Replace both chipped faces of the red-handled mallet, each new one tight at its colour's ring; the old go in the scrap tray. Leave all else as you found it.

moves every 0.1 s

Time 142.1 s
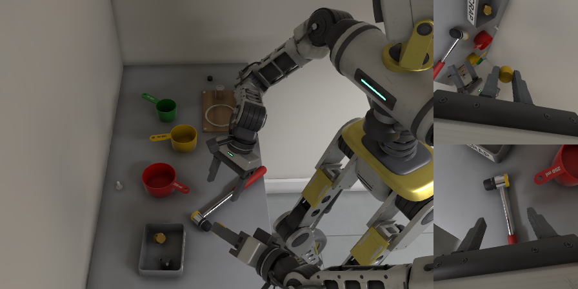C548 R505731423469591471432500573075e528711505 L501701376431525568446420474024e593643321

L500500500510496488500
L500500500504499495500
hold
L500500500500500500500
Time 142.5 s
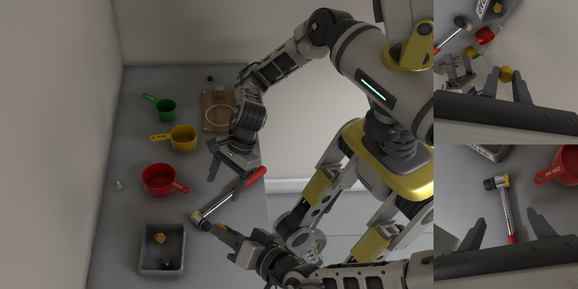C548 R505731423469591471432500573075e528711505 L501701376432526568438430465024e592641322

hold
R499503499500500500486
R498508498
R496515495500500500466
R493523492
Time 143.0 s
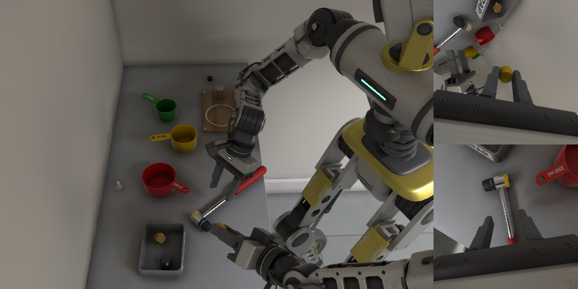C548 R504735422469591471432500573033e529712505 L501701376432526568438430465024e592641322

R491526491500500500490
R492523493
R494516495
R496510497
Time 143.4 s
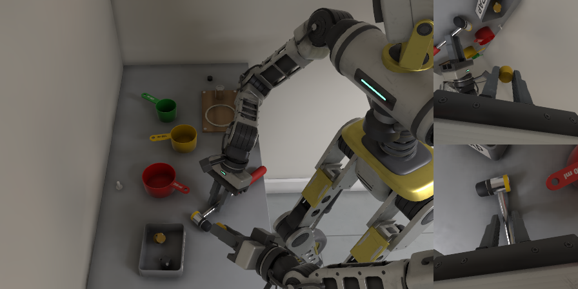C548 R500745419469591471432500573023e530713504 L501701376432526568438430465024e592641322

R498505498e503503498
hold
hold
R500500500
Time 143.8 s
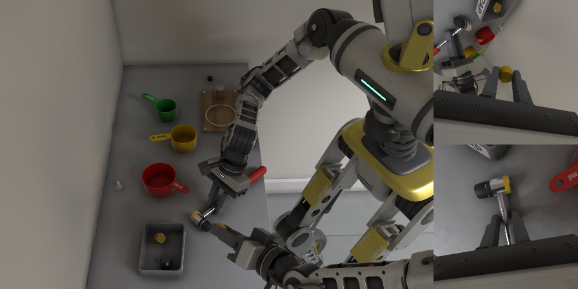C548 R500746419469591471432500573023e530714503 L501701376432526568438430465024e592641322

R500500500500500500494
hold
R500500500
hold
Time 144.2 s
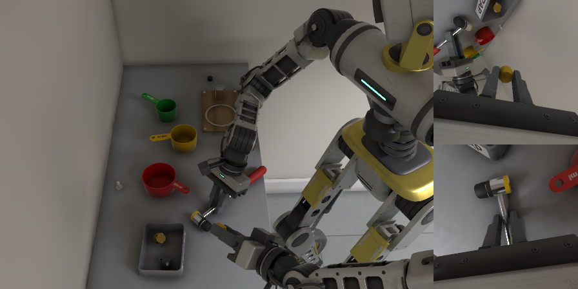C548 R500746419469591471432500573017e530714503 L501701376432526568438430465024e592641322

R500500500500500500483
hold
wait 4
R500496500
R500490500
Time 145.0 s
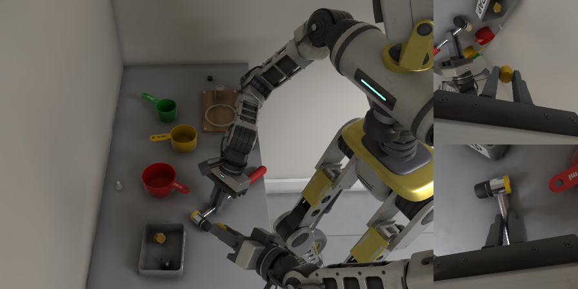C548 R500746419469591471432500573011e530714503 L501701376432526568438430465024e592641322

R499476499499501500500
R499465499498503499500
R499458496495511496500
R498459493491521493500e498503476
